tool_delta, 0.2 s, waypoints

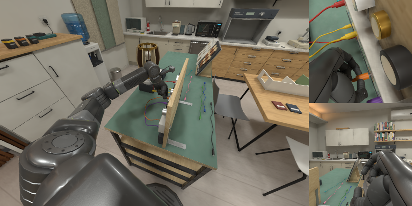R 497 156 50, -43 49 76, 44 -62 65, 15, tips 17 25 107, 17 68 108, 6 43 75, -10 40 66, -22 39 60. L 78 444 496, 25 83 -50, -29 -43 -86, 0, tips 17 -35 106, 19 -57 108, 7 -45 63, -10 -43 55, -22 -42 50. Base. Head 35 44. Camera 609, 0 69 72, 100 0 0

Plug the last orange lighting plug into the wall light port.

R500500500500500500499t500500500i500500500m500500501r500500500l500500499 L511503504501502499499t505476484i506522483m500500500r500500500l500500500 B500500500 E500500
